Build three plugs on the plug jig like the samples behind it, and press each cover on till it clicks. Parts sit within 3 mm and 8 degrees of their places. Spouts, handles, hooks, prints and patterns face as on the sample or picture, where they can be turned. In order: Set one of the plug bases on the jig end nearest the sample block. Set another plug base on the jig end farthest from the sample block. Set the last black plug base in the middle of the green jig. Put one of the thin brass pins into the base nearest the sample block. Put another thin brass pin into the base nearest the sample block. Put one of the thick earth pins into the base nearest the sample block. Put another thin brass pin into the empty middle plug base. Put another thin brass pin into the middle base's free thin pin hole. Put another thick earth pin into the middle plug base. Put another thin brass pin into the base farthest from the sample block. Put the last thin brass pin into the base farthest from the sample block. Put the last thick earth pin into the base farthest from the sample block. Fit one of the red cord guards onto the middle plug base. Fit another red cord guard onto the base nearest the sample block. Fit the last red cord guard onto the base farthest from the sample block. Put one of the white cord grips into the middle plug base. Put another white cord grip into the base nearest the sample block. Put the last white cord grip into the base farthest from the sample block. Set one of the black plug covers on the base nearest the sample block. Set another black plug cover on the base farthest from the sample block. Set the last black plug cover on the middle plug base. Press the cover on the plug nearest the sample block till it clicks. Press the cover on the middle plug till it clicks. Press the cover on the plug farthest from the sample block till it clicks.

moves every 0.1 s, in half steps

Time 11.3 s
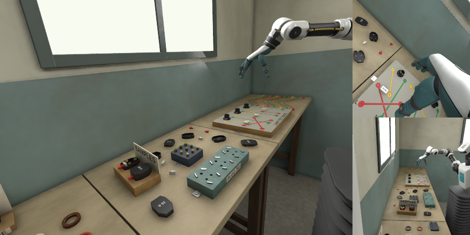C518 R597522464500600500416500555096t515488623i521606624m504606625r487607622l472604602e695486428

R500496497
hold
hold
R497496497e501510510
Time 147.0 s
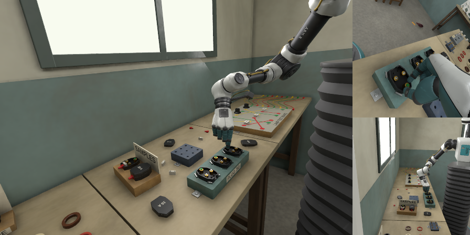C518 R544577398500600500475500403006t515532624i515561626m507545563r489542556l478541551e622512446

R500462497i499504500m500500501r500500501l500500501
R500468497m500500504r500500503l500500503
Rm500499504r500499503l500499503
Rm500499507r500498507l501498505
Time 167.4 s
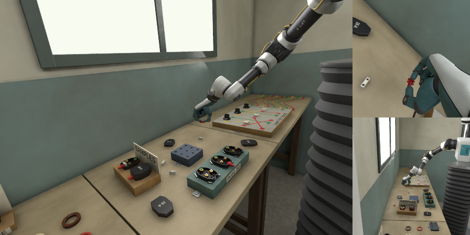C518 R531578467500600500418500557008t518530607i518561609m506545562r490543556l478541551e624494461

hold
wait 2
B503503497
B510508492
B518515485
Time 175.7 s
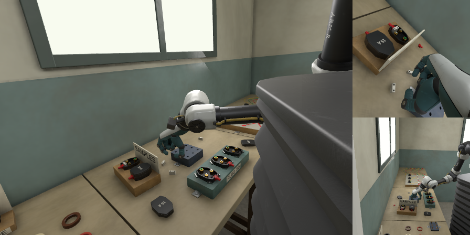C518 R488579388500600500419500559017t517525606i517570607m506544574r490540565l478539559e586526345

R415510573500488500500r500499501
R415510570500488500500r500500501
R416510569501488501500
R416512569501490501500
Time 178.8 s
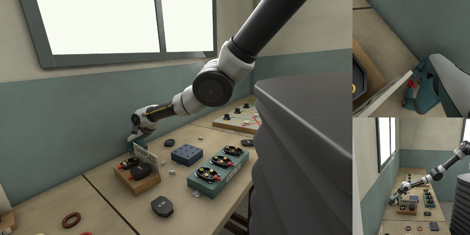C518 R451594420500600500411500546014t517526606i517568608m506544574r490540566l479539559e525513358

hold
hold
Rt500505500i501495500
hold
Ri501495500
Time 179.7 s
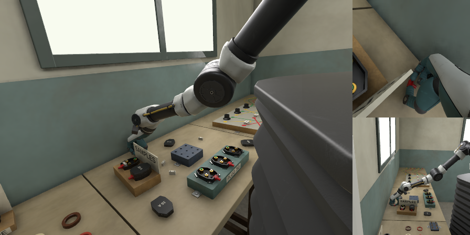C518 R451594420500600500411500546005t517532606i518559609m506544574r490540566l479539559e525513358

Rt501502499i501497498m500500499r500500499
Rt501505497i501494496m500500497r500500497l500500497
Rt501507496i502492496l501500497
R503492497m500500497r500500497
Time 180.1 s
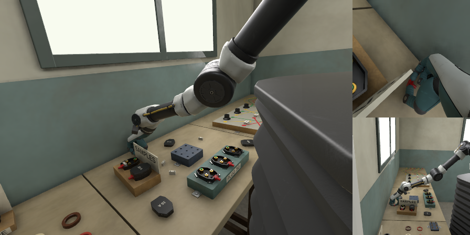C518 R451594420500600500411500546004t518532606i518559608m506544572r490540564l479539557e525513358

R511480494500506500500t500508496i502490495m500500497r500500497l501501498
R524466490500512500500m500500497l500500498
R548464483500524500500m500500497r500500497l500500498
R571468478500534500500m500500497l500500498
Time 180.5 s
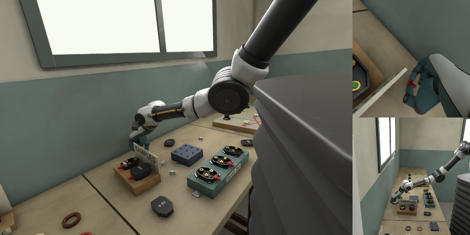C518 R456589418500600500415500553004t518533607i519559608m506544568r490540560l479540555e536519356

R588474472500544500500m500500497r500501497l500501498
R598474468500550500500
R605474467500554500500m500500497l500501498
R608476467500556500500r499501498
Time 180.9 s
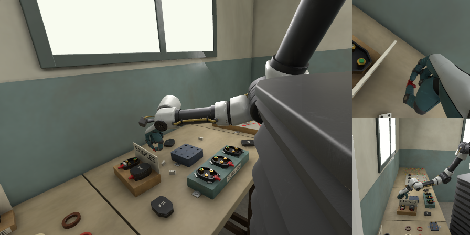C518 R475584413500600500437500578004t518533607i519559608m506544565r490541558l479541552e559526352

R609478466500556500500
R609482466499556499500m500501499r500501499l500501499
R608482467499556499500
R609484468499558499500r500502499
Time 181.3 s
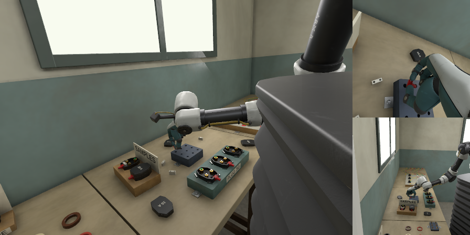C518 R497580406499600500471500596004t518533607i519559608m506545563r490542556l478542551e578526350

R609484468500556497500
R611486467500558497500
R609486466499558499500
R608488467499556499500
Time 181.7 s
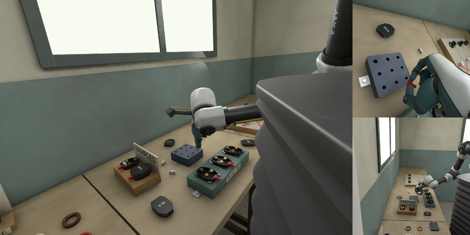C518 R519577400499600500511500599004t518533607i519559608m506545563r490543556l478542551e593522348

R608490467500556497500
R609492466500558497500
R608496467499556499500
R603500468499554499500
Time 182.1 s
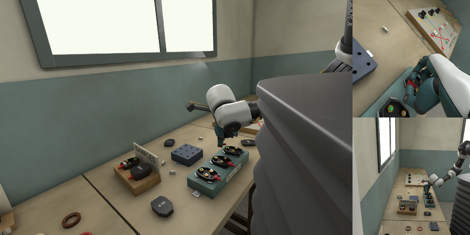C518 R541576393499600501548500588004t518533607i519559608m506545563r490543556l478542551e606514350

R589510474497548497500
R561520482497534497500
R531520489499518499500
R510510493t500506497i500493497
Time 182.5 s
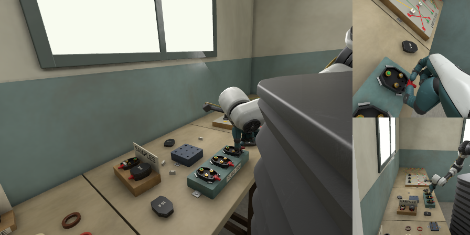C518 R555579390499600500568500574004t518533607i519559608m506545563r490543556l478542551e612508351

Rt501503498i500495498
Rm500500501r500500501l500500501
hold
Rt500504498r500499501l501499501
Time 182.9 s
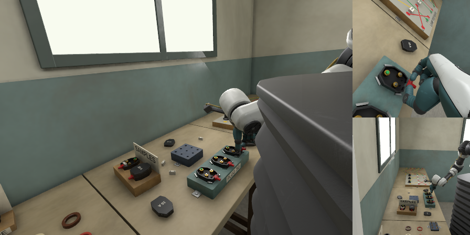C518 R555579389500600500568500573004t519532607i518559609m506545563r490543556l478542551e613508351

R497498500
R496500501
R493500501
R494500500
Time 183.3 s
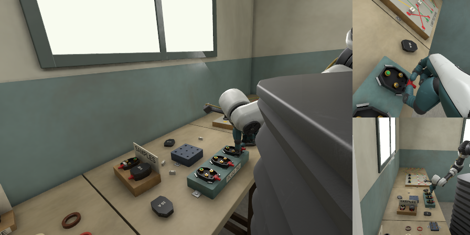C518 R555580390500600500568500573004t519532607i518559609m506545564r490542557l479541552e612509351

hold
hold
R497498500503502506500
R496498499506500509500
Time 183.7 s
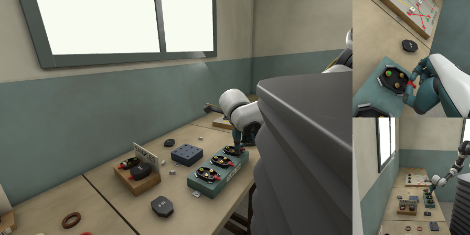C518 R554580390497600501568501573004t519532607i518559609m506545564r490542557l479541552e612509351

R497500497504500507500
R497502497
R499504499
R497506500
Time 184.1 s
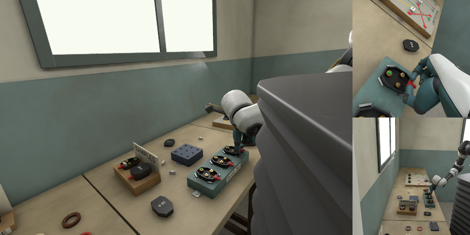C518 R554581390495600502568502573004t519532607i518559609m506545564r490542557l479541552e613508350

R499506499
R499504499
Rt499503498m500500501
Rt499504497i501494497
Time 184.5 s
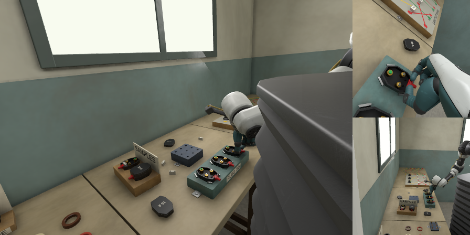C518 R554582390495600502568502573004t518532607i518559609m506545564r490542557l479541552e613509349

Ri501495498
R497498497
hold
Rt499503498
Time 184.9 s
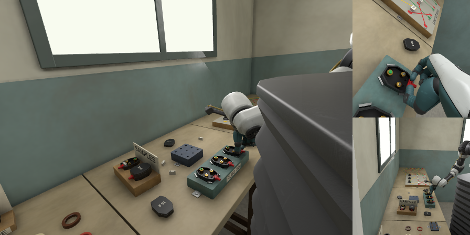C518 R554582390495600502568502573004t518533606i519559609m506545565r490542557l479541552e613509349

hold
hold
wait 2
R497494497
R497490497
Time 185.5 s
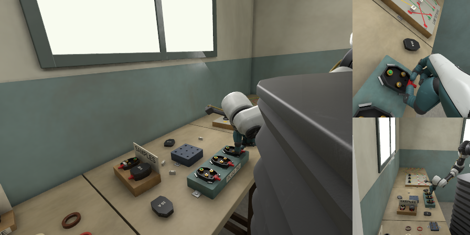C518 R554582390495600502568502573004t518533606i519559609m506545565r490542557l479541552e613509349

R499488499
R499488499
R499490499
hold
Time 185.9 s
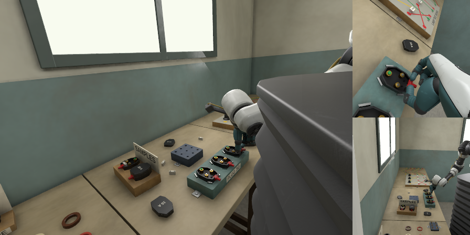C518 R554580390495600502568502573004t517533606i519559609m506545565r490542557l479541552e614508350

hold
hold
R497496497504502510500
R499496496508506520500
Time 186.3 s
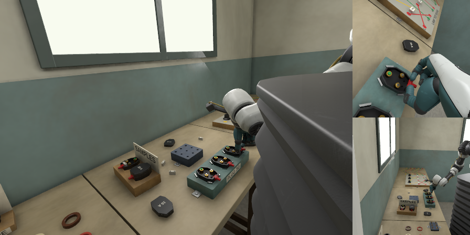C518 R554580390491600504569503573004t517533606i519559609m506545565r490542557l479541552e614507350

R500498494511508526500
R499498496510508524500
R497498497507504516500
Rt501502498i501494496
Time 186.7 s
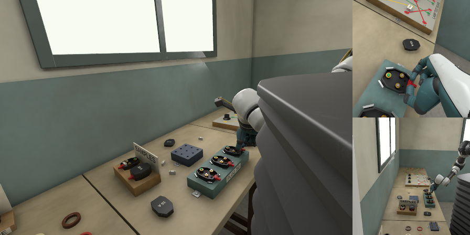C518 R554580389478597510571509570004t517533606i519559609m506545565r490542557l479541552e619503350

R497500500
R499502499500500500500
R499504499
R499506499
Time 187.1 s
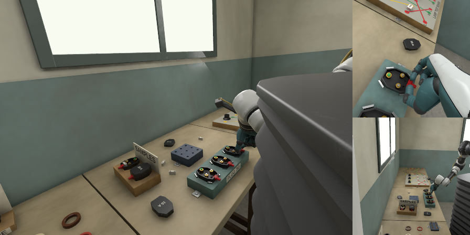C518 R554581390478597510571509570004t519533606i519559609m506545565r490542557l479541552e619503349

R499504499
R499502499
R497500497
hold
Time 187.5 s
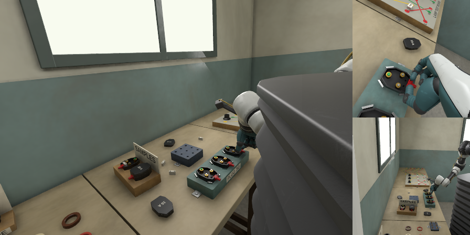C518 R554581389478597510571509570004t519533606i519559608m506545565r490542557l479541552e619504348

hold
Rt499503498m500500499
Rt499504498i500492496r500501499
Rt499502499i500496498
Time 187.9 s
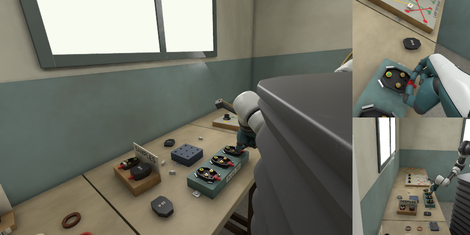C518 R554581389478597510571509570004t519533607i518559608m506545564r490543557l479541552e619504348

R499500499t501500500i501500500m500500501r500499500
Rt500498500i500502500r500499500
Rt500495501i500504500
R491488503500496500500t499490500i499511500m500499502r500499502l500499502
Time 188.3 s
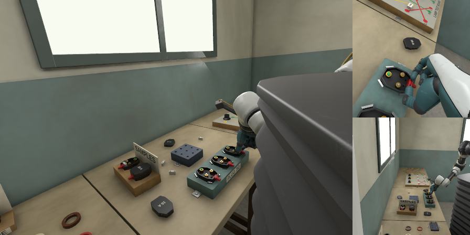C518 R554582389478597510571509570010t519529607i518563608m506545565r490542557l479541552e619504348

R486472511499488499500t499492500m500499505r500498503l500499503
R470466529499474496500t499496499i499507499m500499507r500499506
R453472549497454491500t499499500i499502499m500500506l501498503
R436480563499440490500m500500504r500499503l501498503
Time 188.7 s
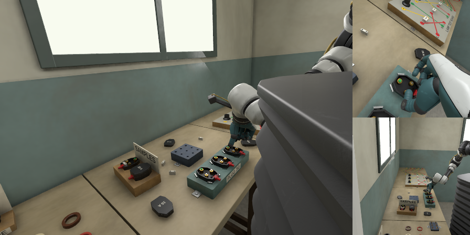C518 R547576397479598504553508584019t517523606i517571608m506543572r490540563l479539556e617496360

R430486569500434489500r500500502
R429490570500432489500m500500501r500500502l500500502
R430492569501432490500m500500501
R430494569504434490500r500500502
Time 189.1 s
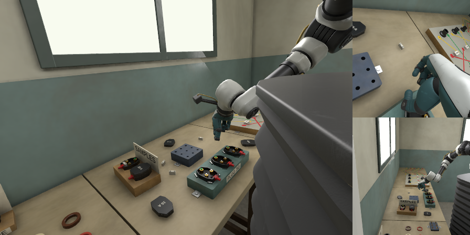C518 R534575411487599496509505599019t517523607i517571608m506543574r490540565l479538558e609487376

R432500567504434490500l500501501
R437506562506440492500
R446512550506450494500
R462514532504466496500
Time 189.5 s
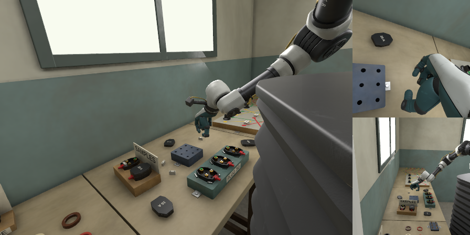C518 R522577423495600496470503595019t517523607i517571608m506543574r490540566l479539559e602492377

R482508513
R496502501501496501500
R500498497501500501500
hold
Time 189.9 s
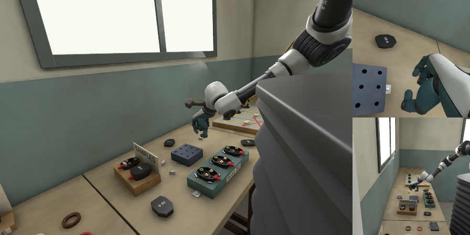C518 R521578424495600496466502594019t517523607i517571608m506543574r490540566l479539559e601495376

hold
hold
B497498502
B493495505
B487491509
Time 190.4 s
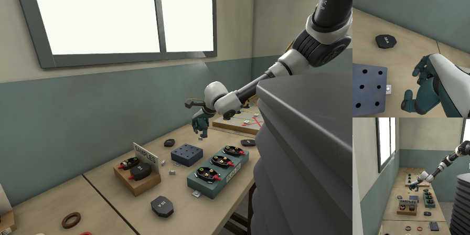C518 R521578424495600496466502594019t517523607i517571608m506543574r490540566l479539559e602495376

B482488513
B477484516
B473481519
B469478522
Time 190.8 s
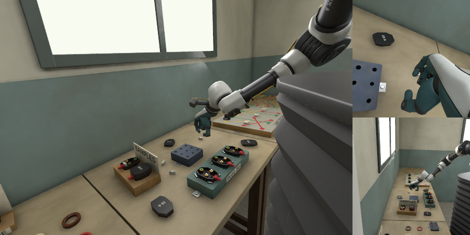C518 R525578426495600496462502593019t517523607i517571608m506543574r490540566l479539559e607495382

B466476524
B464474525
B463473526
B462473528
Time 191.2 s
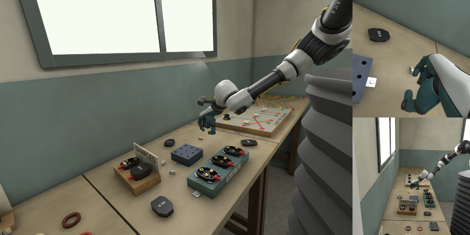C518 R531578430496600496456502590019t517523607i517571608m506543574r490540566l479539559e616495392

B462473528
B463474527
B464474525
B467476524
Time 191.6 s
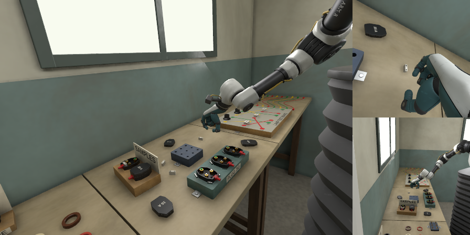C518 R536578435496600495449502586019t517523607i517571608m506543574r490540566l479539559e624495403

B470479521
B474482519
B478484516
B483488512
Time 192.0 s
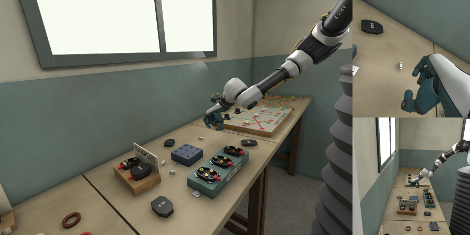C518 R540578438496600495444502583019t517523607i517571608m506543574r490540566l479539559e629495412

B488492508
B493496504
hold
hold
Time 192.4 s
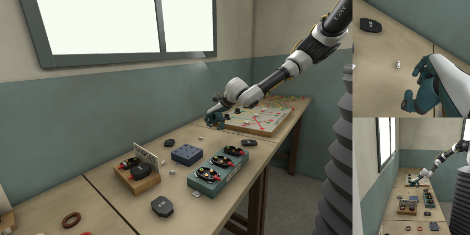C518 R541578439496600495443502582019t517523607i517571608m506543574r490540566l479539559e631495414

hold
hold
hold
R484498507501488499500
